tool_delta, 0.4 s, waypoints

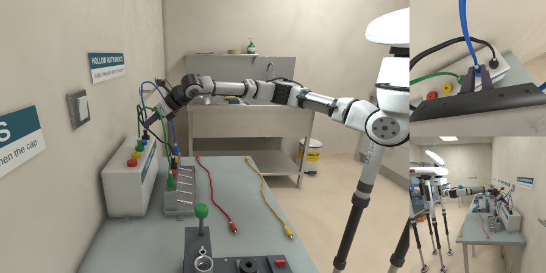R -209 246 812, -74 64 18, 24 0 97, 14. Base. Camera 1325, 0 35 94, 100 -1 0

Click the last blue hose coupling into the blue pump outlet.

R502500526500500500486 B500500500
